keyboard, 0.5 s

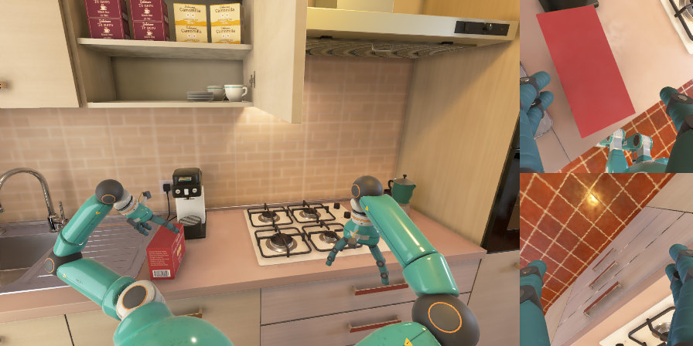R 270 460 601, 0 100 0, -82 0 57, 126, tips 0 -75 146, 12 74 147, -12 74 147. L -351 458 805, 37 80 47, 91 -21 -36, 117, tips 0 68 146, 12 -66 147, -12 -66 147. Camera 635, 0 29 96, 100 0 0

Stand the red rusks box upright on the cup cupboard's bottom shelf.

L> a6 f9 s21 k2 q16 j8
